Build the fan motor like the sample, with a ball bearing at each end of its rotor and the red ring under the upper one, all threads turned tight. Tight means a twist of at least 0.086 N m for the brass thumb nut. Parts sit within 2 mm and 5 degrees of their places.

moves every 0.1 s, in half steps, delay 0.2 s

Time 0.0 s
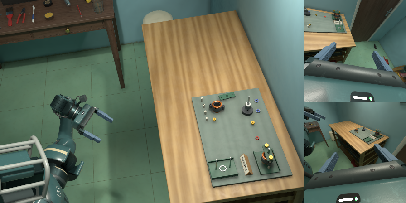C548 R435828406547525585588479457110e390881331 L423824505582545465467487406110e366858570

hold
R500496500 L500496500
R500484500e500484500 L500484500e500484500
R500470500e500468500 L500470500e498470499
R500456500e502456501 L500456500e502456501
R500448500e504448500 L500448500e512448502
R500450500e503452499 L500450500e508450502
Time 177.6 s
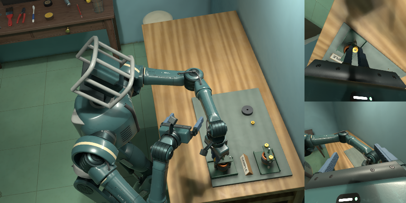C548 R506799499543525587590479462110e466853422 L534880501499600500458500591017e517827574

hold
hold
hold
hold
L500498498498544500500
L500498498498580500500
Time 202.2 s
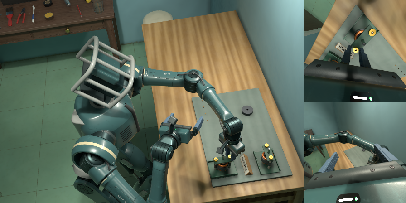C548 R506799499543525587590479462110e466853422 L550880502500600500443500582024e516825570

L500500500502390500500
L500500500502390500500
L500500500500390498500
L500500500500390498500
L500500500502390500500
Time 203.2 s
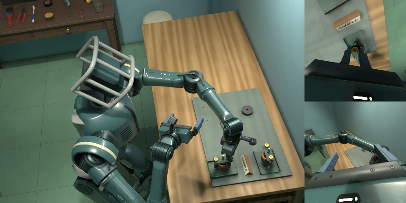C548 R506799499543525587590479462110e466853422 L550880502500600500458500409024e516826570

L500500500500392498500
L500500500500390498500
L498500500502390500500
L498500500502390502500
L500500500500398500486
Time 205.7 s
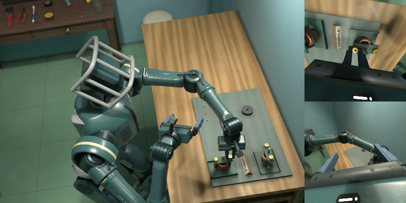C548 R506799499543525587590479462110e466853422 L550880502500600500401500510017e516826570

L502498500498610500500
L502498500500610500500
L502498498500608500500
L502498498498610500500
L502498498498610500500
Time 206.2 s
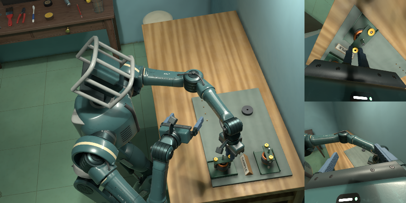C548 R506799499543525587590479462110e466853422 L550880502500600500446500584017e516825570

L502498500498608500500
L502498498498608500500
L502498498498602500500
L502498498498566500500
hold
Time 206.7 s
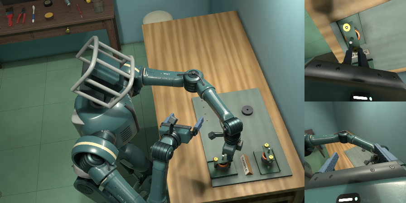C548 R506799499543525587590479462110e466853422 L550880502500600500551500586017e516825570

hold
L502498498500500498500
hold
L500500500500500500500
hold
hold
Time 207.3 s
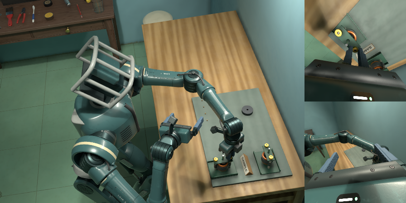C548 R506799499543525587590479462110e466853422 L550880502500600500574500568017e516825570

hold
L502500500500496500510
L502498498498488500507
L502498498500452500500
L500500500500414500500
L498500500500394498500
L500500500500392500500
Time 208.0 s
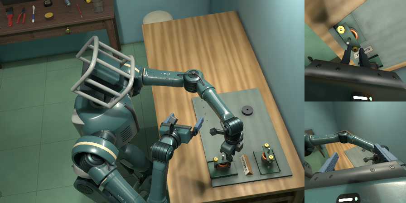C548 R506799499543525587590479462110e466853422 L550880502500600500555500583024e516825570

L500500500502392500500
L500500500502390500500
L500500500500390500500
L500500500500390500500
L500502500500390500500
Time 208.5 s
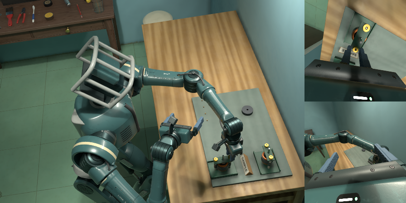C548 R506799499543525587590479462110e466853422 L550880502500600500460500592024e516825570

L500500500502392500500
L500500500502392500500
L500500500500390498500
L500500500500390498500
L500500500500390500500
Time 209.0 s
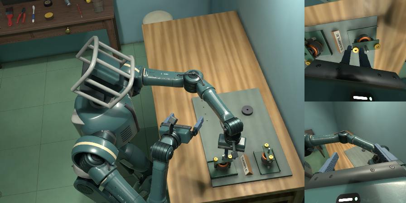C548 R506799499543525587590479462110e466853422 L550880502500600500401500516024e516825569

L500500500500392500500
L500500500502392500500
L500500500502390500500
L498500500500390500500
L500500500500390500500
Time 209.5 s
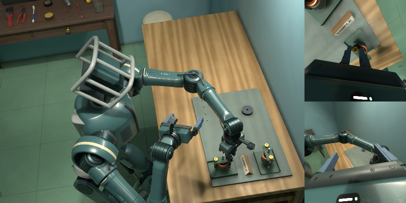C548 R506799499543525587590479462110e466853422 L550880502500600500433500425024e516825570

L500500500502392500500
L500500500502392500500
L500500500502390498500
L500500500500390498500
L500500500500390500500
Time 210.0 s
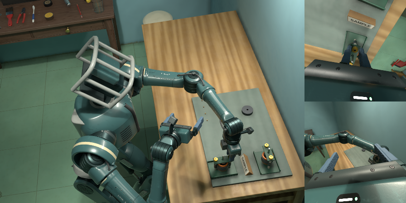C548 R506799499543525587590479462110e466853422 L550880502500600500527500404024e516826570

L500500500500392500500
L500500500502398500486
L500500500500438500500
L500500500500486500500
L502500500500544500500
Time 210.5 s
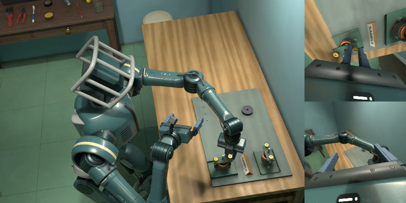C548 R506799499543525587590479462110e466853422 L550880502500600500594500466017e516826570

L502500500500586500500
L502500500500606500500
L502500500498612500500
L502500500498612500500
L502500500498612500500
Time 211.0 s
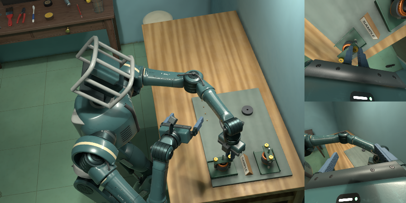C548 R506799499543525587590479462110e466853422 L550880502500600500568500427016e516826570

L502500500500610500500
L502500500498610500500
L502500500498610500500
L502500498498610500500
L502498498498608500500
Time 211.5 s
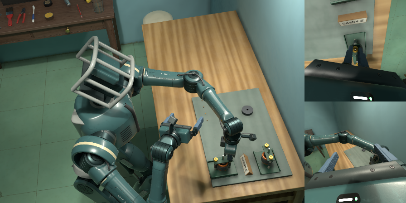C548 R506799499543525587590479462110e466853422 L550880502499600500464500407016e516826570

L502498498498610500500
L502498498498610500500
L502498498498610500500
L502498498498610500500
L502498498498608500500
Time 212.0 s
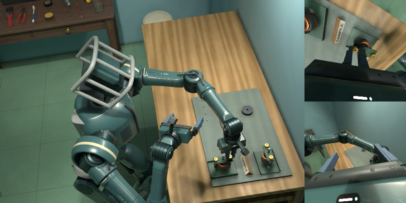C548 R506799499543525587590479462110e466853422 L550880502500600501402500480016e516825570

L502498498498608500500
L502498498498610500500
L502498498498610500500
L502498498498610500500
L502498498498608502500
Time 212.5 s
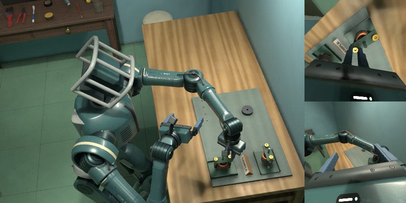C548 R506799499543525587590479462110e466853422 L550880502500600501431500572016e516825570

L502498498498610502500
L502498498498610500500
L502498498498610498500
L502498498498608500500
L502498500498602500500
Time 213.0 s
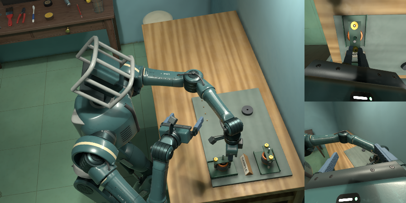C548 R506799499543525587590479462110e466853422 L550880502500600500523500597016e516825570

L502498500498564500500
L502498500500524500500
L502498500500504500500
hold
L502498500500498498510
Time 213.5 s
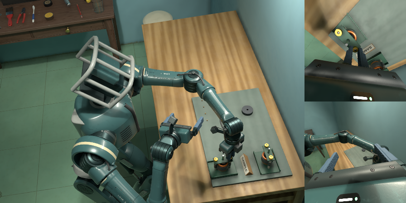C548 R506799499543525587590479462110e466853422 L550880502499600500574500568016e516825570

L502498500500496498508
L502498500500488500500
L498500500500452500500
L498500500500414500500
L500500500500394500500
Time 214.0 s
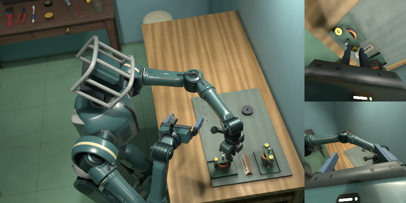C548 R506799499543525587590479462110e466853422 L550879502500600500568500573024e516825570

L500502500500392500500
L500502500502390500500
L500500500502390500500
L500500500500392500500
L500500500500392498500
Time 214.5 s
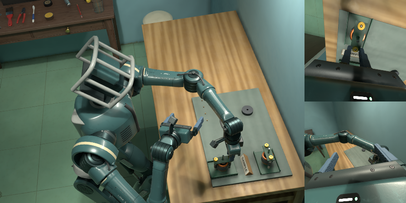C548 R506799499543525587590479462110e466853422 L550880502500600500489500599024e516825570

L500500500500390500500
L500500500500390500500
L500500500502390500500
L500500500502390500500
L500500500500390500500
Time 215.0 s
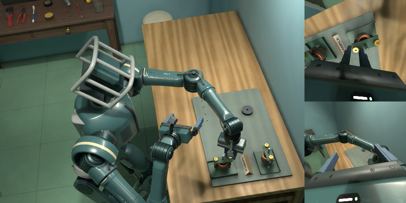C548 R506799499543525587590479462110e466853422 L550880502500600500410500544024e516825570

L500500500500392500500
L500500500502392500500
L498500498502390500500
L500500500500390498500
L500500500500390498500
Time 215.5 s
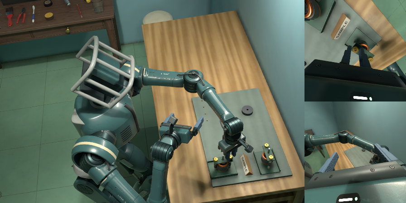C548 R506799499543525587590479462110e466853422 L550880502500600500420500440024e516825570

L500500500502392500500
L500500500502392500500
L500500500500390500500
L500500500500390500500
L500500500500390500500
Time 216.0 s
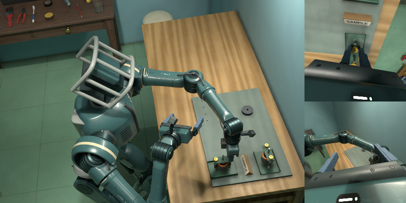C548 R506799499543525587590479462110e466853422 L550880502500600500507500400024e516825569

L500500500502392500500
L500500500502390500500
L500500500502398500486
L500500500500438500500
L500500500500486500500
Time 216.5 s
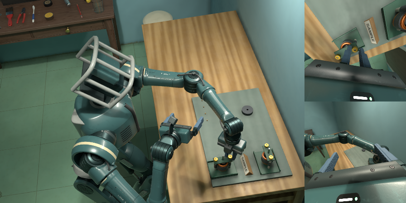C548 R506799499543525587590479462110e466853422 L550880502500600500583500444024e516826570

L502500498500544500500
L502500498498586500500
L502500500498606500500
L502500500498612500500
L502500500498612498500
